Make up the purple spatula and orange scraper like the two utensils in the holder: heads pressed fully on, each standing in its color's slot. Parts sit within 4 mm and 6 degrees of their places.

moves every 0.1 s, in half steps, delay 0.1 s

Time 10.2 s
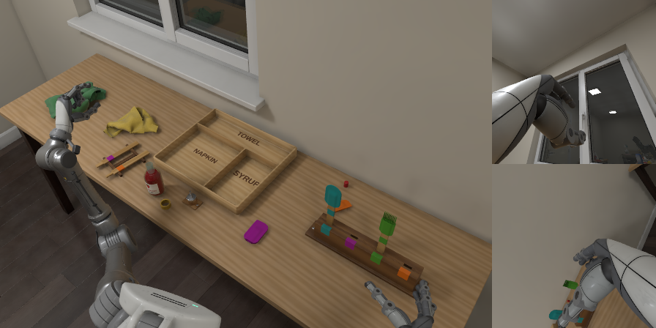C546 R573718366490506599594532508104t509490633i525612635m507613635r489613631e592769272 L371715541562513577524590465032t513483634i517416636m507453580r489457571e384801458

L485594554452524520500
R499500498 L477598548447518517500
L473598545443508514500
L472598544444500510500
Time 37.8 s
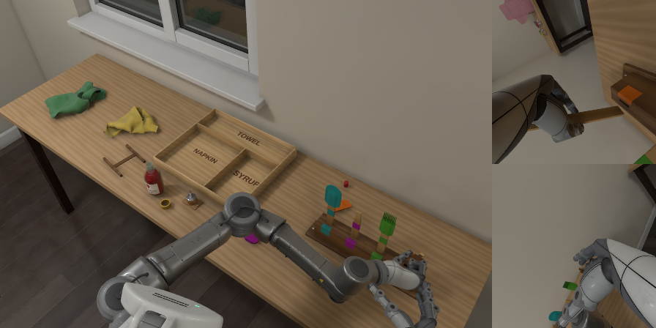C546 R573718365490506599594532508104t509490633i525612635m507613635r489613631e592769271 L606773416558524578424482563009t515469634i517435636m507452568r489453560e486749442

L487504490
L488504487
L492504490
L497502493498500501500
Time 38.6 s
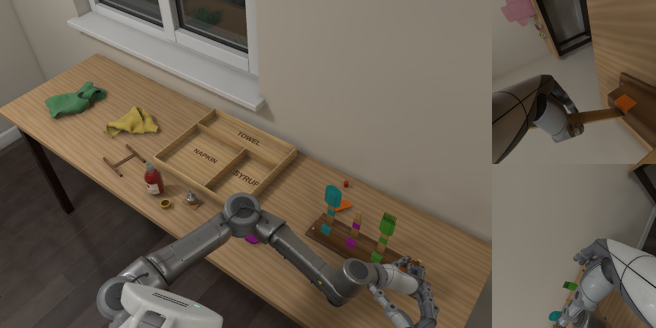C546 R573718365490506599594532508104t509490633i525612635m507613635r489613631e592769271 L605776414557531576425482563009t515469634i517435636m507452568r489453560e487748441

L513484527469494515500
L509486533468496511500
L507490534467496509500
L503494533469498504500
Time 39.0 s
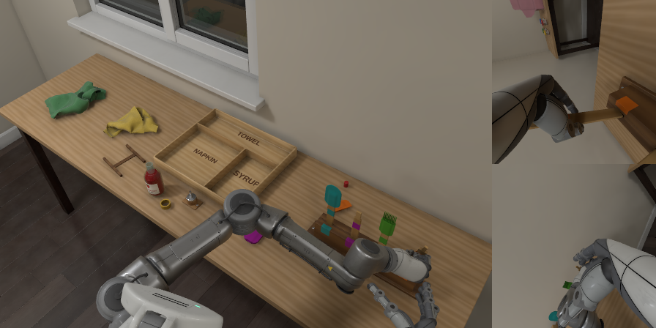C546 R573718365490506599594532508104t509490633i525612635m507613635r489613631e592769271 L609774418550551570424487564009t515469634i517435636m507452568r489453560e487743440

L499496530473498502500
L495500526480500499500
L495500519486500497500
L494502511
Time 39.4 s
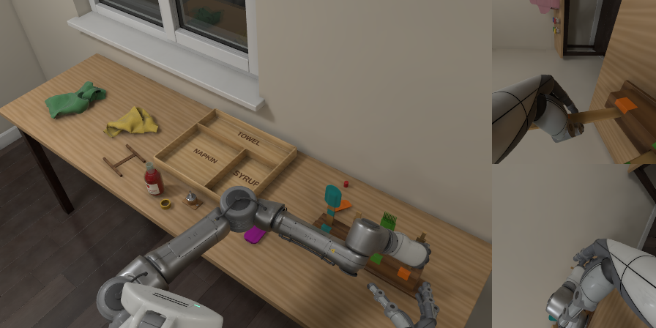C546 R573718365490506599594532508104t509490633i525612635m507613635r489613631e592769271 L610774424548565559423498564009t515469634i517435636m507452568r489453560e485744443

hold
hold
hold
hold
L497510499
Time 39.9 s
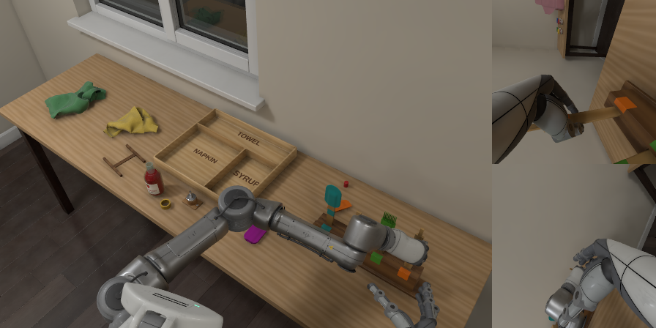C546 R573718365490506599594532508104t509490633i525612635m507613635r489613631e592769271 L609775426548566557423500564009t515469634i517435636m507452568r489453560e484745444

L497524499e505516496
L497538499e502522499
L496544500
L496548500
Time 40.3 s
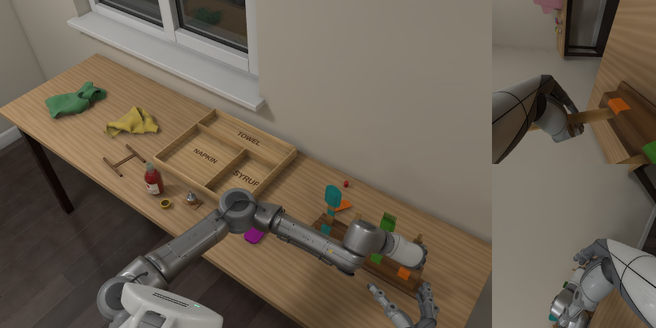C546 R573718365490506599594532508104t509490633i525612635m507613635r489613631e592769271 L609781425548566557423500564009t515469634i517435636m507452568r489453560e484747444

L496544500
L497534499
L497526499
hold
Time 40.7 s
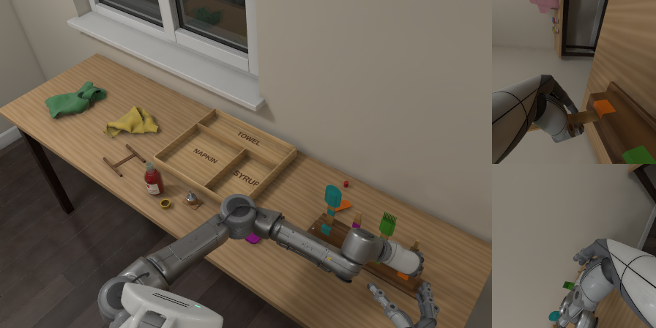C546 R573718365490506599594532508104t509490633i525612635m507613635r489613631e592769271 L609789425548566557423501564009t515469634i517435636m507452568r489453560e484754444

L496504500
hold
hold
L495498498t502484495i502515495
L494498496t501495499i501505499
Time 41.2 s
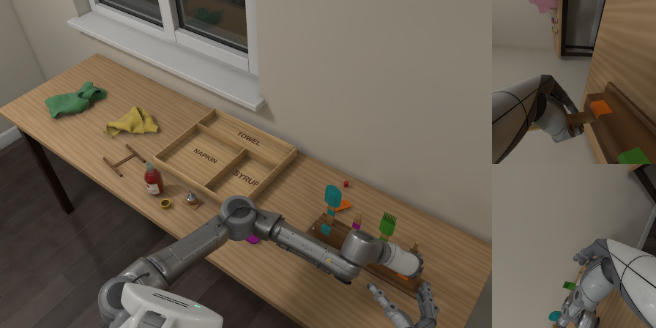C546 R573718365490506599594532508104t509490633i525612635m507613635r489613631e592769271 L609791425548566557423500564009t515469634i517435636m507452568r489453560e484756444

L494498496t500501500i501500500
L493498494i500499500
L484494481t500501500
L468488470498500501500
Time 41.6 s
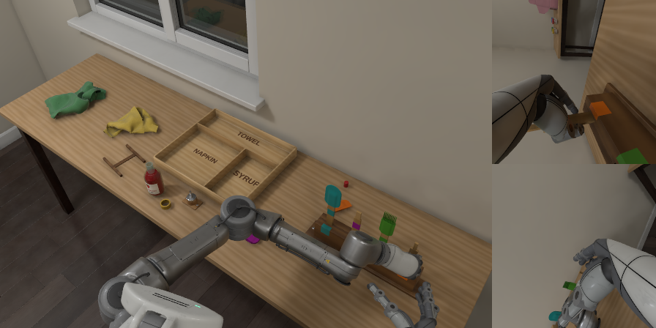C546 R573718365490506599594532508104t509490633i525612635m507613635r489613631e592769271 L608791424548566557423500564012t515471634i517432636m507452568r489453560e484756444

L439486467495500504500t500502500i500497500m500500501r500500501
L415486476490500508500t499505500i500492500m500500502r500502505
L396492505486498512500t499508500i500489500m500501507r500501505e435484557
L389500535482496514500t498510500i499489500m500501505r500501506e421476565
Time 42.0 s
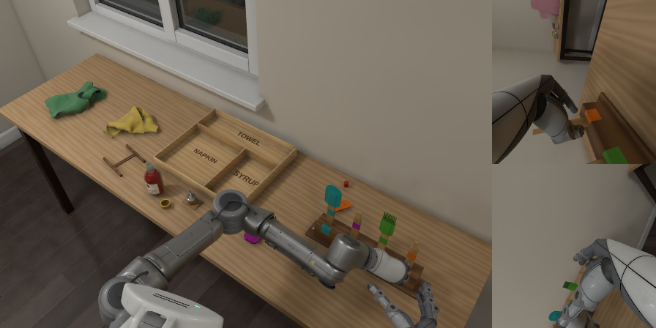C546 R573718365490506599594532508104t509490633i525612635m507613635r489613631e592769271 L595789418546570554424501564018t515474634i517427636m507452570r489454563e478755450

Re499504498 L387504557479496517500t498511500i499489500m499500507r500501505e408478566
Re500504500 L389508567479498517500t498511500i499489500m499500506r500502505e402480562
L392506570479498517500t498511499i500489499r500502504e400480556
Re500504500 L392508570479498517500t498511499i500489499e398476546
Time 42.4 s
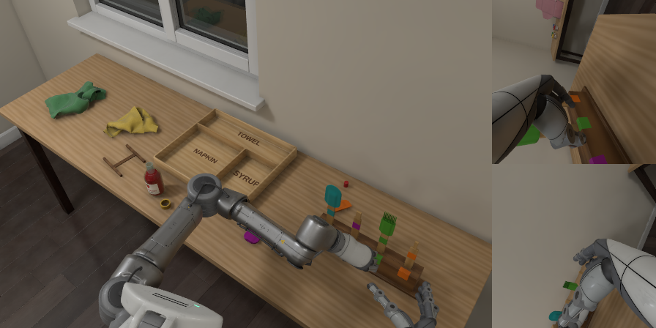C546 R573718365490506599594532508104t509490633i525612635m507613635r489613631e592769271 L573791429538581545422501563038t512487634i516413636m506453579r489456570e460751463

L392506570480498519500t498511500i500489500
L392508570480498519500i500491500
L392506570479496517500m500500501
L391508571479496517500
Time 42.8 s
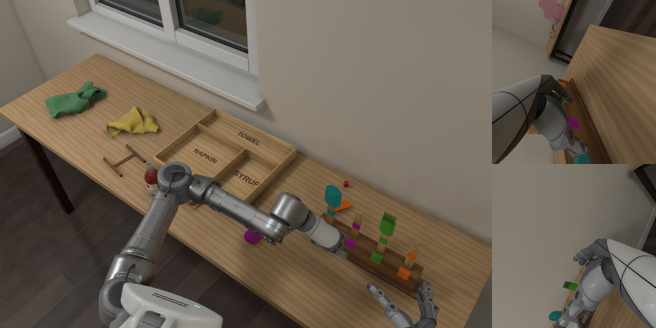C546 R573718365490506599594532508104t509490633i525612635m507613635r489613631e592769271 L551793443527590533421501562057t510499634i516400635m506453580r489457571e438747472

L392508568479498517500
L392508570479498517500
L392508570479498517500
L392508570479498517500
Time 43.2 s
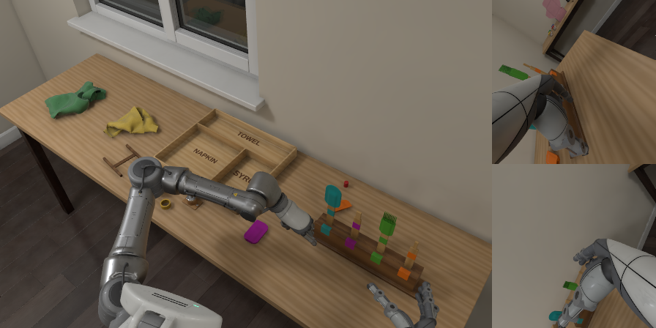C546 R573718365490506599594532508104t509490633i525612635m507613635r489613631e592770271 L529795456516597520420501560058t510500634i516399635m506453580r489457571e417743475

L394508569479498517500e427492495
L394512569479496517500e432494493
L402520566481496516500e448500493
L413532557483498516500
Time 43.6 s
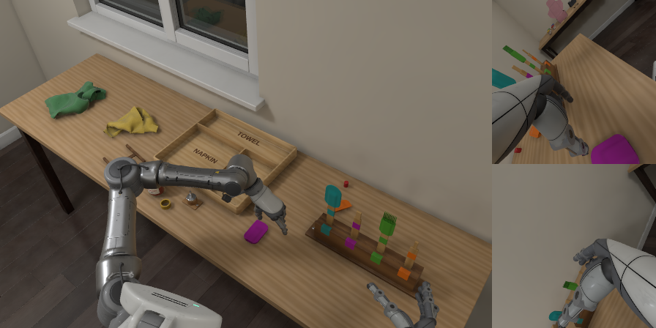C546 R573718365490506599594532508104t509490633i525612635m507613635r489613631e592770271 L507798470505600506419501559058t510500634i516399635m506453580r489457571e400741474

L439544540486500512500
L462552524490498508500
L482548509
L494536502499500503500
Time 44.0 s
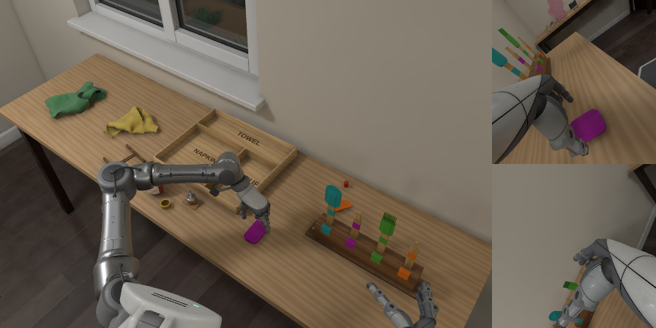C546 R573718366490506599594532508104t509490633i525612635m507613635r489613631e592769271 L496807476498600497418500558058t510500634i516399635m506453580r489457571e394745473

L498518501
hold
hold
L499498498
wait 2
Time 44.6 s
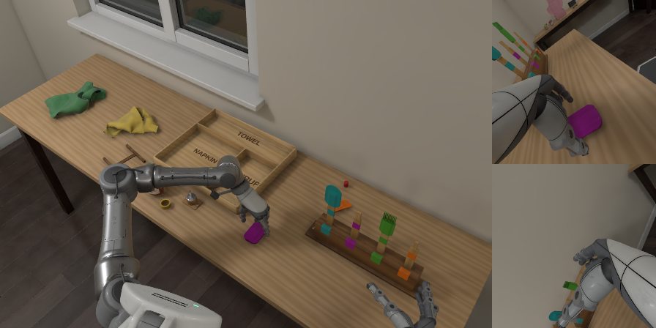C546 R573718366490506599594532508104t509490633i525612635m507613635r489613631e592769271 L495811477498600497419500558058t510500634i516399635m506453580r489457571e394748473

L499498498
L500498496
hold
hold
hold
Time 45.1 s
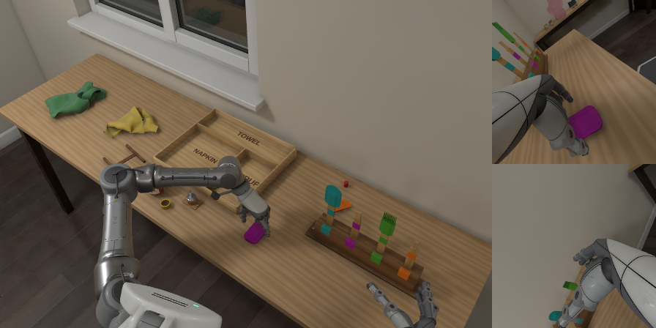C546 R573718366490506599594532508104t509490633i525612635m507613635r489613631e592769271 L496811476498600497419500558058t510500634i516399635m506453580r489457571e395748473

Li501499500
Lt500502500i503497501m500499512
Lt499506500i506493501m499488535
Lt499509499i507491499m499457549
Lt499508499i506493499m501443539
Li504496499m502451518
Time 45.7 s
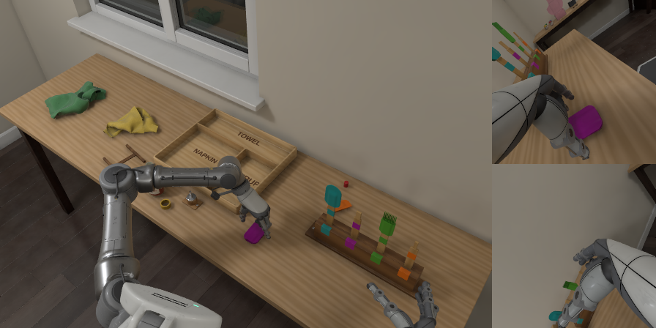C546 R573718366490506599594532508104t509490633i525612635m507613635r489613631e592769271 L496811476498600497419500558074t509506634i522391636m505439618r489457571e395748473

Lm501472503
hold
hold
L500504500t501494501i500505501m500505500
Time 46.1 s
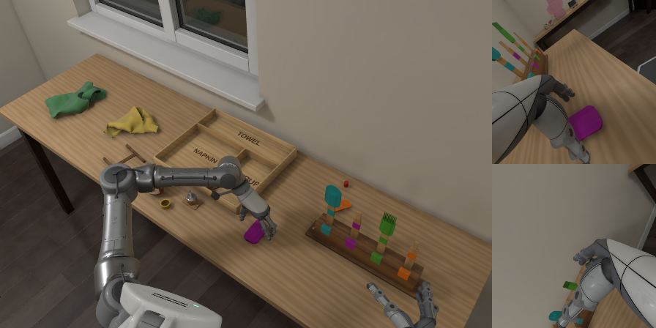C546 R573718366490506599594532508104t509490633i525612635m507613635r489613631e592769271 L496811476498600497419500558104t509510633i526387635m507388635r489457571e395748473

L501508502t501493501i500507501m500505500
L501512502t501494500m500505500
L500510500t501496500i500504500m500505500
L500510500t501496500i500503500m500505500
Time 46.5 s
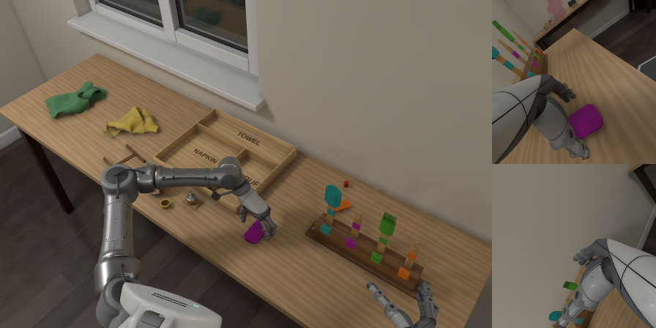C546 R573718366490506599594532508104t509490633i525612635m507613635r489613631e592769271 L496813477498600497419500558094t510503634i526394636m506392635r489457571e395748474

L500510500499500498500t501495500i500503499m500505500
L500512500t501495500i500503499m500505500
L499510503t501495500i500504500m500505500
L498510501t501495500i500506500m500505500
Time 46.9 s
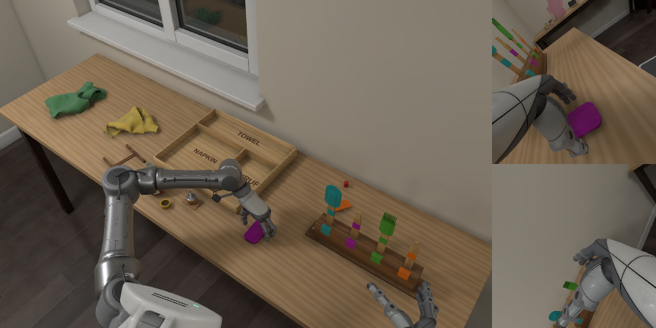C546 R573718366490506599594532508104t509490633i525612635m507613635r489613631e592769271 L496815477498600497419500558083t511498634i525399635m506399635r489457571e396750474

L498510501t501495500i500506500m500505500
L499508498t501495500i500505500m500505500
L499504498t501495500i500506500m500505500
L499502498t501495500i500506500m500505500
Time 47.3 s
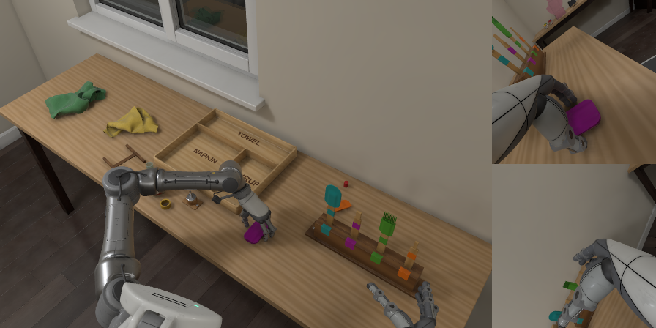C546 R573718366490506599594532508104t509490633i525612635m507613635r489613631e592769271 L497817477498600497419500558070t512492634i525405635m506405635r489457571e396751474

Lt501495500i500505500m500505500
Lt501495500i500505500m500505500
Li500505500m500505500
Lt501496500i500505500m500505500
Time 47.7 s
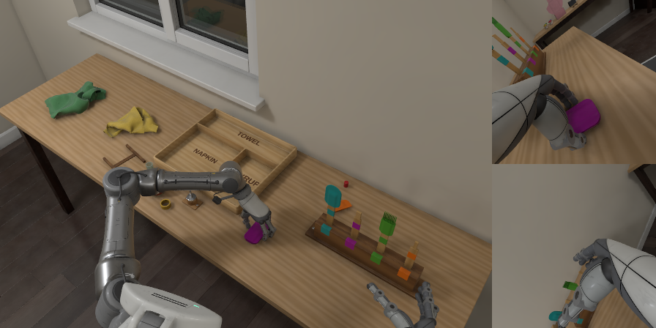C546 R573718365490506599594532508104t509490633i525612635m507613635r489613631e592769271 L497818477499600497419501558059t513486634i525412635m506409635r489457571e396752474

Lt500501500i500499500m500505500
Li500499500m500505500
Lm500505500
Lm500501500
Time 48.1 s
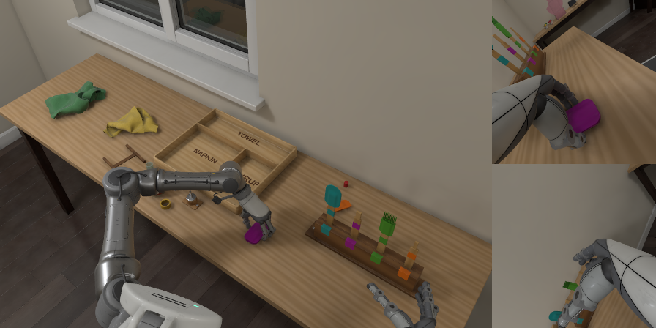C546 R573718365490506599594532508104t509490633i525612635m507613635r489613631e592769271 L497818477499600497419501558056t513486634i526413635m506413635r489457571e396752474

Lt500492500i500504500m500502500r500500499
Lt501484498i499507499m500505499r500500497
Lt501478497i499510499m500509498
Lt501481497m500510498r500500497
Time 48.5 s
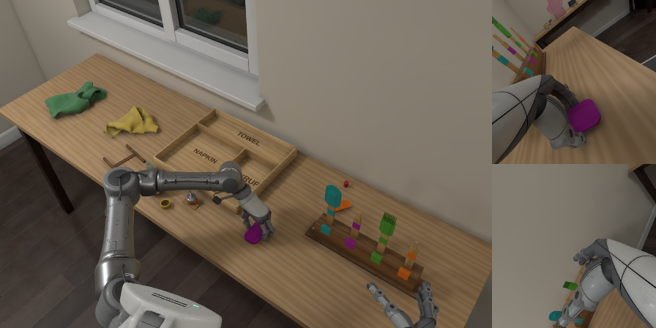C546 R573718365490506599594532508104t509490633i525612635m507613635r489613631e592769271 L497818477499600497419501558053t513484634i526415635m506414635r489457570e396752474

Lt501481497i499511499m500512498r500500497
L497496499t501481497i499511499r500500497
L498480496502500499500t501481497r500500497e503486501
L499456492504502498500t501481497r500499497e497474499
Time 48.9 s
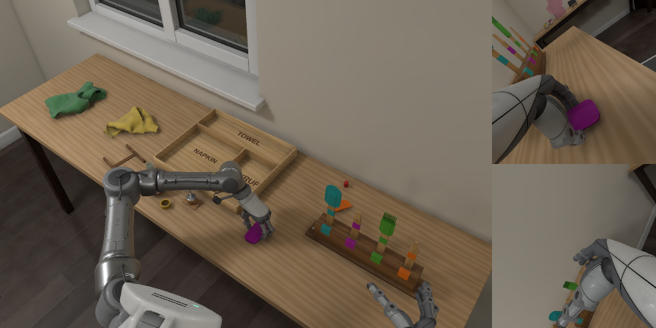C546 R573718366490506599594532508104t509490633i525612635m507613635r489613631e592769271 L497818477498600497419500558047t513481634i525418635m507418635r489457566e396751474

L508430482514504497500t500481496r500499497e499458498
L518416471524508495500t500482496r500499497
L533408454535512490500t500483497i500509499r500499498
L544408443542514485500t499484497m500509498r500499498
